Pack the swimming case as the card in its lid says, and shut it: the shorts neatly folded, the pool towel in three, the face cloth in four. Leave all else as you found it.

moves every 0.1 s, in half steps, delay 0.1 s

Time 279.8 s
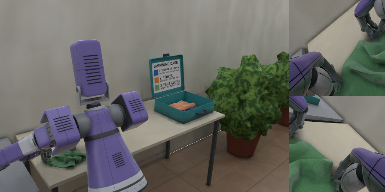C519 R390719620498600501411498545000t515547621i521554624m504553623r488552622e487668629 L363719585499600502549502413000t515450620i521444624m504446623r488446622e341661495

Lt500509504i500499501m500499502r500502500
Rm500495498 Lt500506504i500502501m500502502r500505500
Rt504518490r500499500 Li500503501r500505500
Rt500493504i498498501m499499502r500496500 Lt501500501i500504500m500505500r500505500
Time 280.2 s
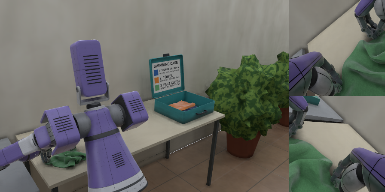C519 R390719620498600501411498545000t515550620i523553624m504552623r488551622e487668629 L363719585499600502549502413000t515455623i521444625m504446625r487449622e341660495

Rt500494504 Lt500498501i500506500m500506500
Ri498497501m500498502 Li500507499m500506500
Rt500500501i499494499m500496500 Li500507498
Rt501502501i500494498m500495500 L500504500498500499500t501490496i499510496m501506497
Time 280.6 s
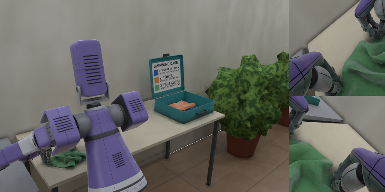C519 R390719620498600500411498545000t514544624i521553626m504551626r488548622e486668629 L363719585499600502549502413000t515455625i522447627m503450627r487453622e341660495

R499504502501500498500 Lt503477490i498516493m501509495
Rt501504500 Lt505466483i497522490m502511493
Rt502511496i498491497m501495498 Lt506466483i497522490
Rt503522489i497484493m501492495 Lt506469484
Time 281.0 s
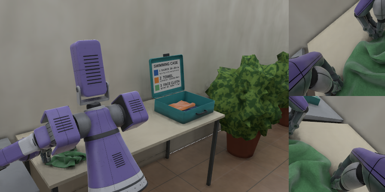C519 R390719620499600501411498545000t515544625i522552626m503549626r488547622e486668629 L363719585499600502549502413000t513451624i522449626m502453625r487453622e341660495

Rt505534483i497476489m502488493 Lm503509495
Ri496477489
Rt505529485
hold
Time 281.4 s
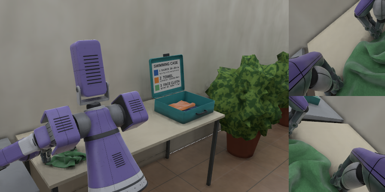C519 R390719620499600501411498545000t513550623i522548625m502547625r488547622e486668629 L363719585499600502549502413000t513450623i522449626m502453625r487453622e341660495

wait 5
R503494499t505524487i496483491m503492495 L503496499t506474486i497519491m503508495r500499500
R503488499t504512494i498490495m502496497r500502500 L503488499t504486494i498512495m502504497
R501484498t502493500i499502499m500506500r500506499 L502482501t502505500i499499499m500495500r500493500
R501482498t500492501i498503500m499503499r500505500 L503482499t500506501i498502499m499498500r500497500
R502488496500504500500t501486502i497508500m500507500r500509500 L505490498500502500500t501511501i499495500m500492501r500492500
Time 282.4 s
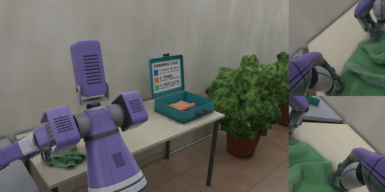C519 R391717620499600501411498545000t514550622i524549625m504549625r488549622e486667629 L363717585499600501549502413000t514451624i522447626m504452625r487451622e341660495

R502494492500506500500t501490503i499503500m500504501r500503500 L509496500500504500500t501508501i499501499m500495500r500498500e496492500
R504498488500508500500t501485503i500507500m500508501r500507500 L510498498500506500500t500512501i500495499m500489501r500493500
R503498490499508502500t500494501i500502500m500504500r500502500 L510496498502506501500t500504500i500501499m500497500r500499500
R503500490500508500500t500492500i499507500m500508500r500508500 L511498497502506501500t500507500i500494500m500494500r500494500
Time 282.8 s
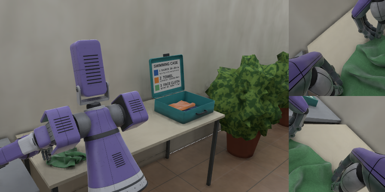C519 R391715619499600501412498548002t515539624i522556625m504555625r488556621e486667629 L365715585499600502547502412000t515460624i521445625m504446625r487445622e340658496

R503498490502508501500t500498500i499502500m500503500r500502500 L510500498500506500500t500503500i500497500m500498500r500497500
R504498488502508501500t500493500i500507500m500507500r500507500 L510500498500506500500t500509500i500492500m500492500r500492500
R504498488500508500500t500498500i500502500m500502500r500502500 L510498498t500503500i500498500m500497500r500497500
R503500490500508500500t500492500i500507500m500507500r500507500 L510498498500504500500t500507500i500493500m500493500r500493500
